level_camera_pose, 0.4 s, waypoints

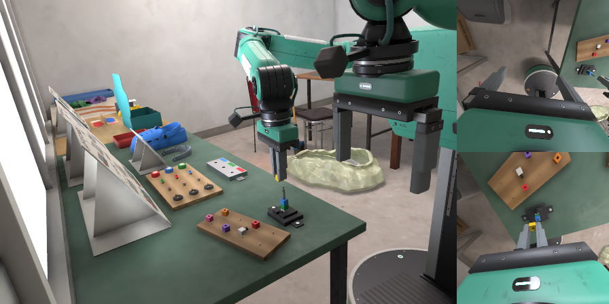R 84 312 669, 0 100 0, -34 0 94, 13. L 173 179 377, 0 100 0, -41 0 91, 110. Camera 443, -4 35 94, 99 11 0
R521578417500600500466500594013 L543545344500600500459500591110

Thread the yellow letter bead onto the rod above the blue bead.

R523580421500600500451500587000
